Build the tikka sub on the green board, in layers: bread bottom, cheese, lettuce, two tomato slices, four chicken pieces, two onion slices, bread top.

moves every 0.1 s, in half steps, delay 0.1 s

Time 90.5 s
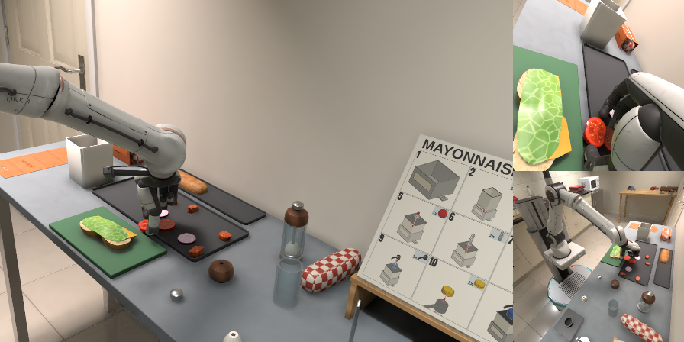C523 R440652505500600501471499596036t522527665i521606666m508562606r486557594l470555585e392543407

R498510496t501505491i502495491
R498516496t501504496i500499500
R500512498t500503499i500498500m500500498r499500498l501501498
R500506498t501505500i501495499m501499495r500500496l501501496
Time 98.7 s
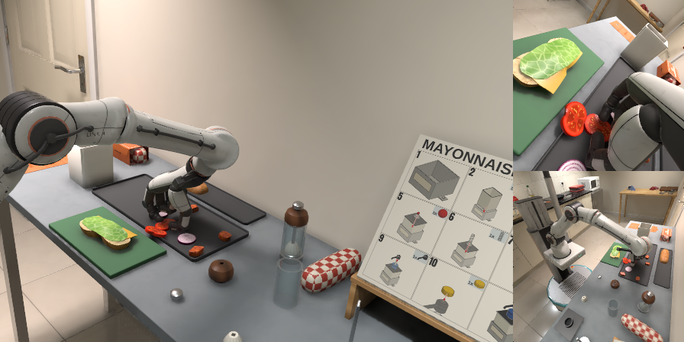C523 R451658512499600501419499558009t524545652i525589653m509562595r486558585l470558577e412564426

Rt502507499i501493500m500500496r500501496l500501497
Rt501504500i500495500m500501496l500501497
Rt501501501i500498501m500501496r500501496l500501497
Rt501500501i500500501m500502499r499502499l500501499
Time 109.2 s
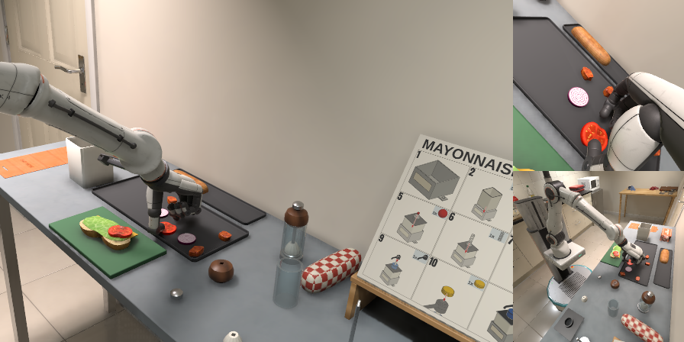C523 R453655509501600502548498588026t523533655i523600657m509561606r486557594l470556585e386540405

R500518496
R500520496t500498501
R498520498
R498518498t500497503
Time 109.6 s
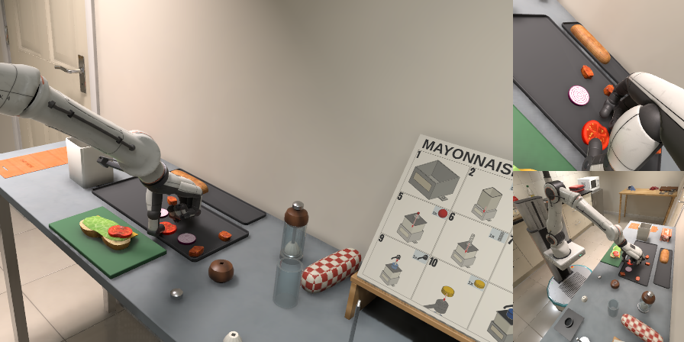C523 R453656509501600502548498587025t523534653i523600657m509561606r486557594l470556585e386541406

R498518496500500500500
hold
hold
R500514496494504504500t500502503i500497500
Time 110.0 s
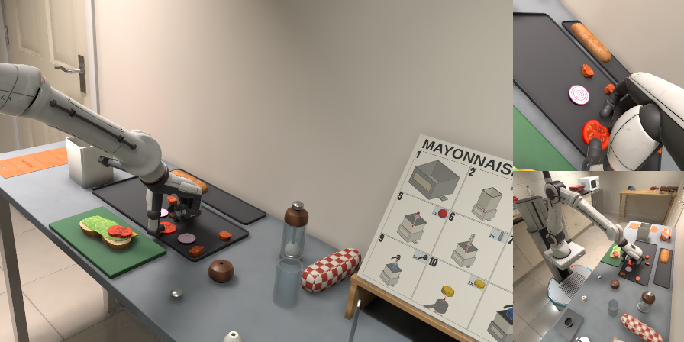C523 R453656509501600501549499587025t524534653i523600657m509561606r486557594l470556585e387541406

R502512496488510508500t501504503i501495500
R502512494490508504500t501504502i501495500
R500512492t500498501i501495500
R496512490500500500500t499501500i500497500m500500499l500500499
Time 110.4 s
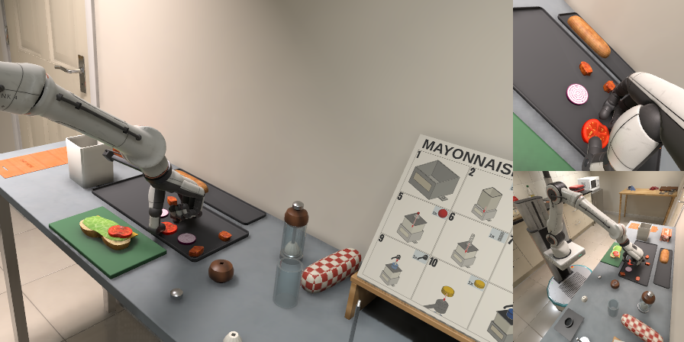C523 R453657508497600495553506585020t524538654i524596656m509561606r486557594l470556585e387542408

R496512490t500510497i501490496m500500496r500501497l501500497
R496510490t501519495i503483493m500499495r500500496l501501496
R496508492t502518495i503483493m500500495r500500496l501501496
Rt501513498i502487496m500500495r500500496l501501496
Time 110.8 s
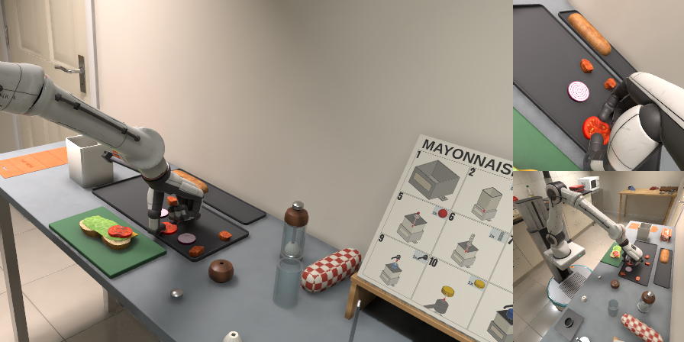C523 R452657507497600495553506585008t524545650i525587653m509561602r486557591l470556582e387541408

Rt501504501i501495500m500500495r499500496l501501497
Rt500499503i500498502m500500496r499501496l500501497
Rt500498503m500500496r500501496l500500497
Rt500498503i500498501m500500496r500501496l500501497
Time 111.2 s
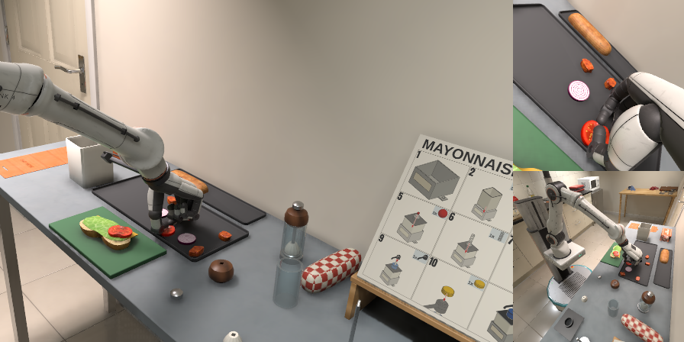C523 R452657507497600495553506585000t525555649i527580653m509561595r486557586l470557577e387541407

R498506496t500498504i500499501
R500502502502500498500t499493504i499504501m500500501r500500501l501500501
R504498508506500496500t499484505i498513501m500500509r500497504l501498506
R506498512508500496500t498480504i497519501r500499509l500499504
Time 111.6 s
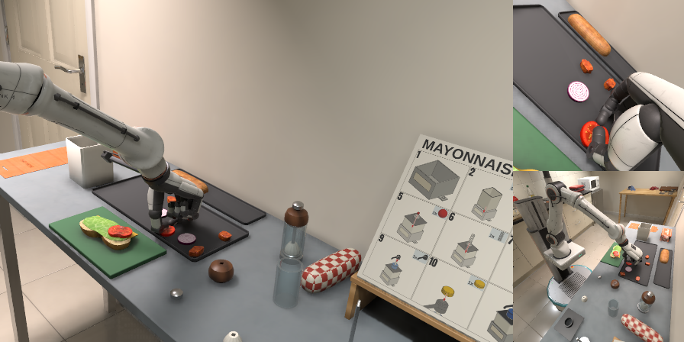C523 R453657508497600495553505585000t525554651i526581655m509561592r486558583l470558575e387541407

R506500510508500496500t499482503i498515501m500500509l501497505
R506500510508498494500t499486502m500501506r500501505l501498504
R506500510508498494500t500489502r500500503
R508502510t499492502l500500502
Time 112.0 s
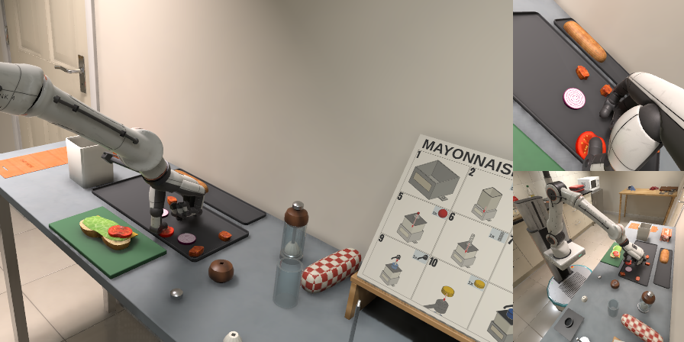C523 R455656511501600501553499585025t524534653i523600656m509561604r486557592l470555582e387541407

R508504512l500501502
R508504514
R508504514t500500501
R508504512t500502501
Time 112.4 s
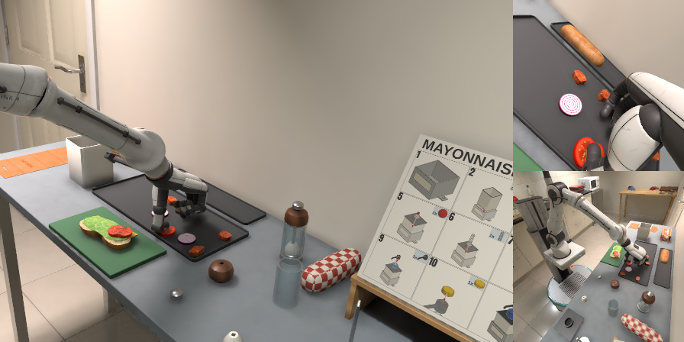C523 R456655514502600502553497585033t523527654i523601656m509562605r486556594l470555585e388542409

R508502512
R508502512t500503501
R508502512
R506502510t500502501
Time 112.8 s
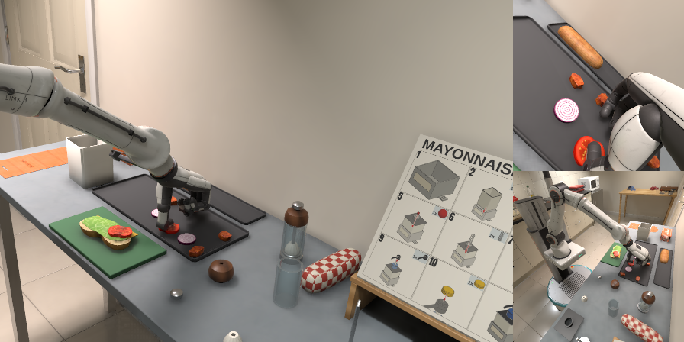C523 R458655517502600502553497585030t523530655i523601656m509562605r486556594l470555585e390544411

R504502506t501502501
R502496504500500500500t501502501
R502490500498500502500
R500484498t500501500
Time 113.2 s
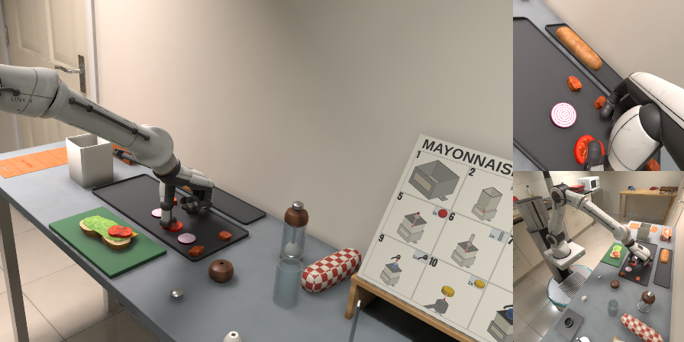C523 R460655519502600502553497585028t523532655i523601656m509562605r486556594l470555585e391545413

R496478494t500500499
R490480486
R486488478
R486496474
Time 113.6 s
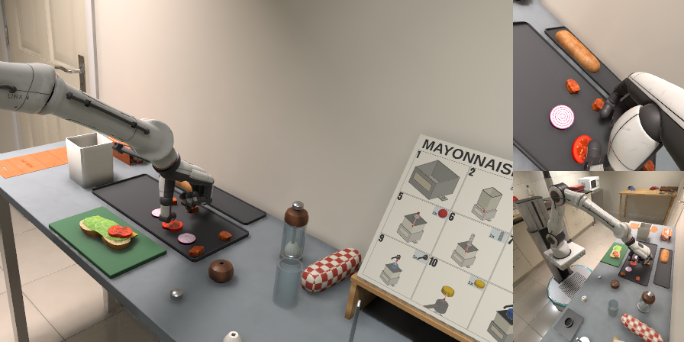C523 R459652518501600502553498585027t523533655i523601656m509562605r486556594l470555585e389543411

R488500476
R492502484
hold
hold
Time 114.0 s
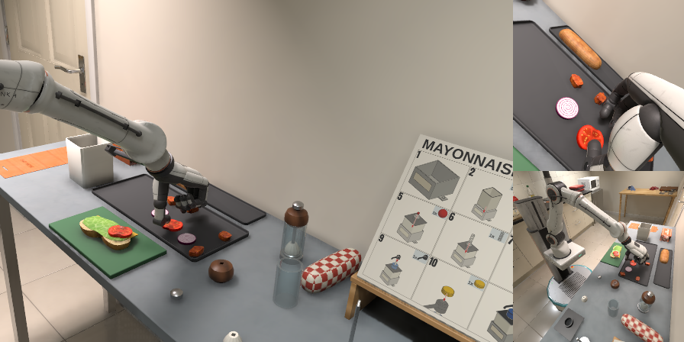C523 R456652514501600502553498585028t523532655i523601656m509562605r486557594l470555585e387541408

hold
R496502490498500500500
R494508482498500502500
R496512484498500502500
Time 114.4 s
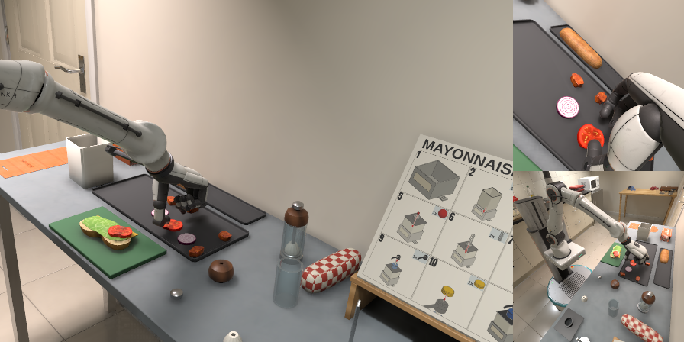C523 R456652513501600501553499585028t523532655i523601656m509562605r486557594l470555585e387541408

R500514492
R500516498
R498516498
R498516498
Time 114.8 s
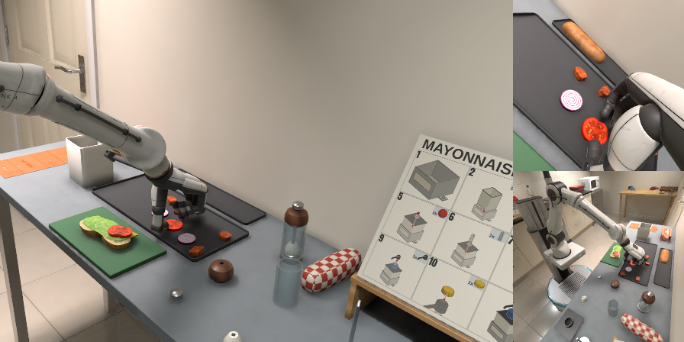C523 R455656511500600500553500585028t523532655i523601656m509562605r486557594l470555585e388542408

R500514498
R498512496
hold
hold
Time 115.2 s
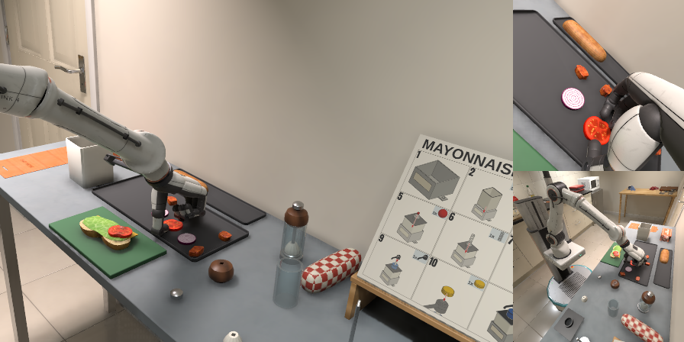C523 R456657511500600501553499585027t523532654i524600655m509562605r486556594l470555585e388542409

Rt501507501i500497502
hold
Ri500496501
Rt500503500i500496501
Ri500496501
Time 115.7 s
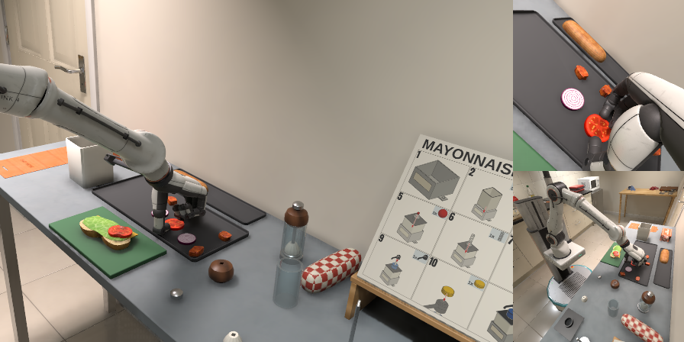C523 R456657512500600501553499585020t524538655i524597655m509562605r486556594l470555585e388542409

Ri500496501
Rt500501499i500498500
Rt501508497i501492498m500500496r499501497l500501497
Rt501514495i502486495m500499495r500500496l501500496
Rt502515495i503485495m500500495r500500496l501501496
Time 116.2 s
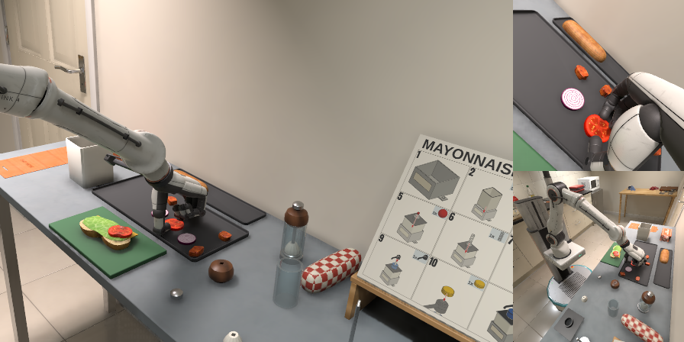C523 R456657512500600501553499585017t524540654i524594655m509562604r486557593l470556584e388542409

Rt502513496i502487496m500500495r500500496l501501496
Ri502489497m500500496r500500496
Rt501510497i501491498m500500496r500501496l500501497
Rt501507498i501493499m500500496r500501496l500501497
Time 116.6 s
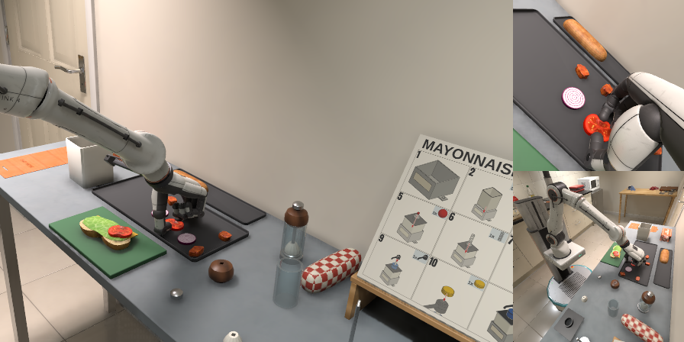C523 R455658511500600500553500585009t524545653i525589654m509562597r486557587l470557579e388542409

Rt501505499i501495500m500500496r500501496l500501497
Rt500504500i500496501m500500496r499501496l500501497
Rt501503500i500497501m500501497l500501497
R498504496t501502500i500498501m500502498r499502499
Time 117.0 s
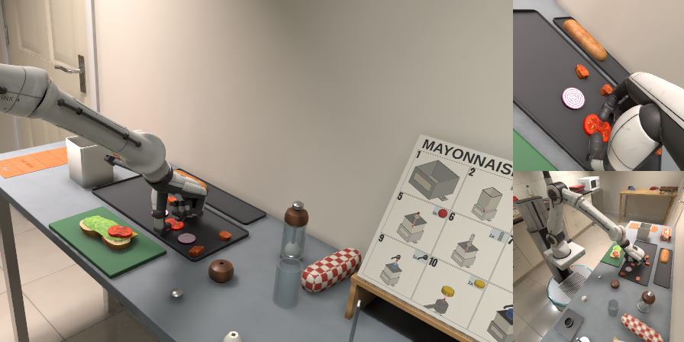C523 R455657511500600501553499585011t524544654i525589655m509562592r486558582l469559575e388542409

R498494496m500501501l501500500
R496478496t500503499i500498500m500500502r500501501l501499502
R488458494m500500503r500500502
R468450488m500500503r500500502l500499502
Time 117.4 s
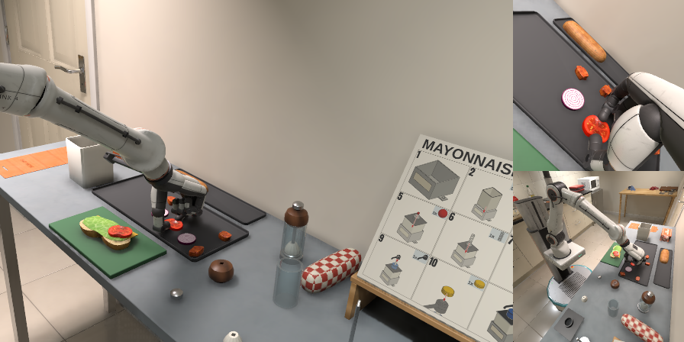C523 R455655511500600500553500585013t525542654i525591657m509563592r486559581l469559574e387542408

R440454478500502500500r500500502
R420468472500504500500t500502500m500499502l501499502
R410478467r500500501
R406488463498502500500m500500501r500500501
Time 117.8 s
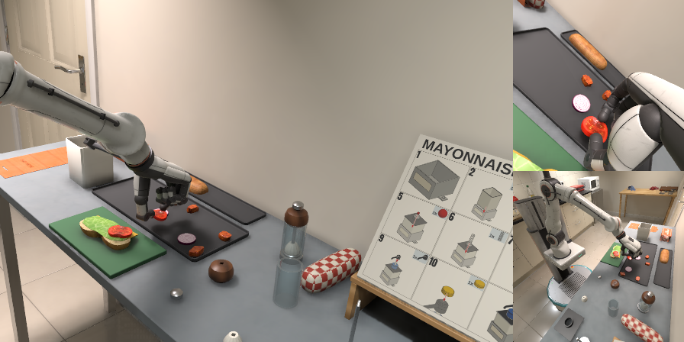C523 R443646508500600501554499584012t524543654i525590656m509563595r486559584l469558576e378537399

R402492463498502500500m500500501
R406496465
R408502465498502502500
R428510474
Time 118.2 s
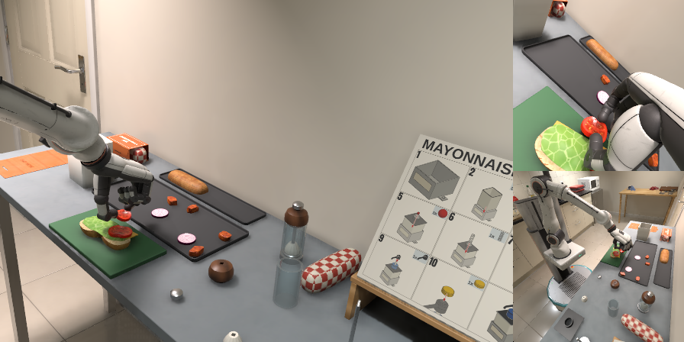C523 R422645500501600501555499583012t524543654i525590656m509562596r486559585l470557577e369534386

R458522484l500500501
R484522494r500500501
R494512498
R498502498
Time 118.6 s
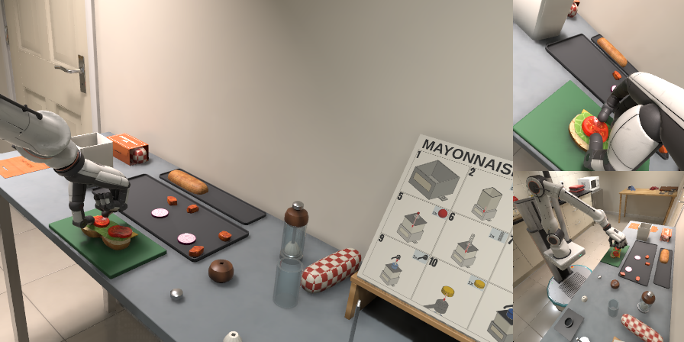C523 R412648497501600500556499583012t524543655i525590656m509562596r486559586l469557578e366533382

hold
hold
R500502496t500501499i500499499m500500501
R498504496t500496500i500503500m500500504r500500503l501500502
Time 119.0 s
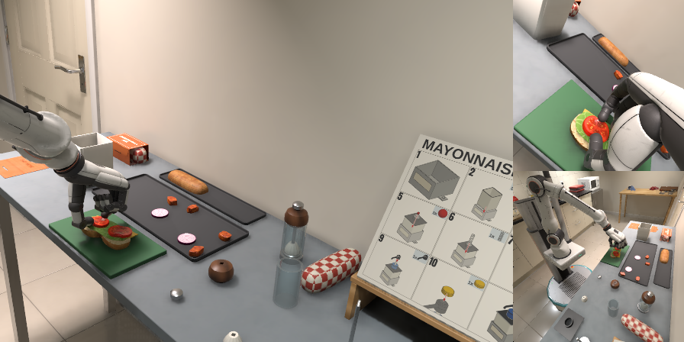C523 R412648497500600500556500583012t524543655i525590656m509562596r486559586l469557578e366533382

R498504496t499492500i499508500m500500508r499501504l501498506
R498500496t499491501i499508500m500500508r499501504
Rt499494500i499507500r500500503
Rl500500502
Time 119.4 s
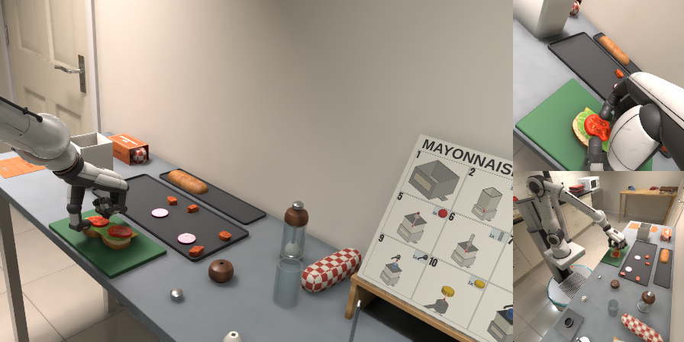C523 R411649496500600500556500583023t524536655i524598656m509562604r485560590l470555583e366533382

Ri500501500r500499501
Ri500499500r500499501
Rr500499501
Rr500499501l501500500
R500496498t500503500i500497500r500499501
R502484502i500498500m500500499l501500499
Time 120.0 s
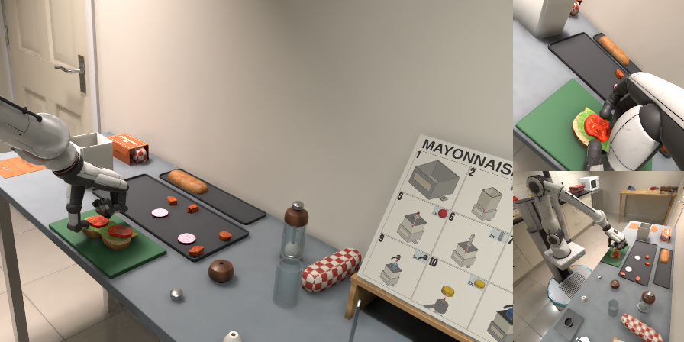C523 R411649496500600500556500583027t523533654i523600656m509562606r486558593l470555585e366533382

R508470504t501507499i501495499m500500497r500500497l500501497
R528462504498502496500t500502500i500498500m499500500r500499500l500500499
R552460502494504490500t500499500i500500501r500500501l500500501
R582470504488504484500i500502501m500500502
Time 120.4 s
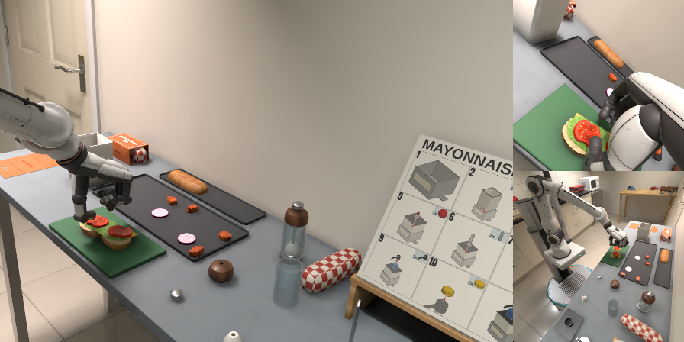C523 R415643497502600499557500582020t523538654i524596656m509562604r486557592l470556583e366533381

R604480507486504480500i500501500
R612490507484504478500
R612492507484506478500
R614498507484506476500
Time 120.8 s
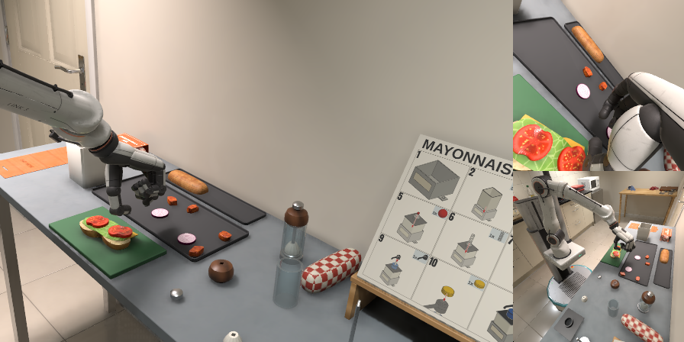C523 R438639498515598487559501581022t523536654i524597657m509562606r486557594l469556585e370534389

R616502507484504476500
R612506507486504476500
R614510509486504476500
R612516509484504476500
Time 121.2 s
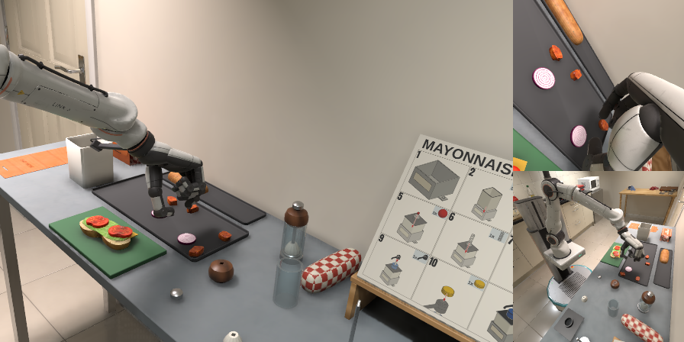C523 R464639499529592475562501578022t523536654i524597657m509562606r486557594l469556585e379538402

R610518507484504476500
R594516505488504478500
R574514502490502482500
R540508502
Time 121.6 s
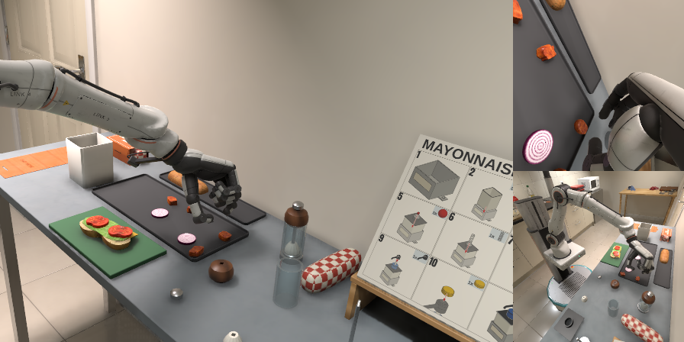C523 R487643500540584464565501576022t523536654i524597657m509562606r486557594l469556585e389545415

hold
R500496498500500496500
hold
hold
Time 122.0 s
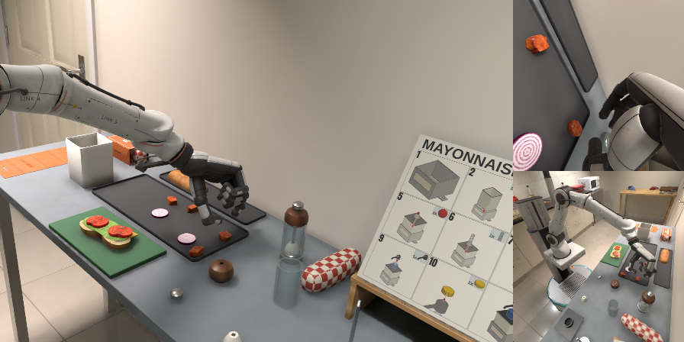C523 R490643500543582462566501576022t523536654i524597657m509562606r486557594l469556585e391547417

R498520496502498498500
R498540494506496496500
R498550494
R498544494502498498500
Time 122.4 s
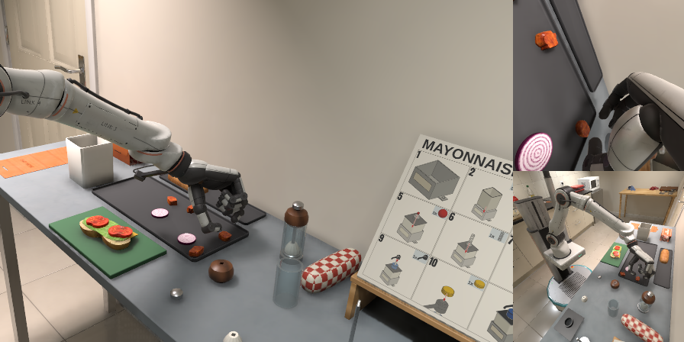C523 R490650500545582464564498577022t523536654i524597657m509562606r486557594l469556585e391547418

R498534496
R500520498
R500508498
hold
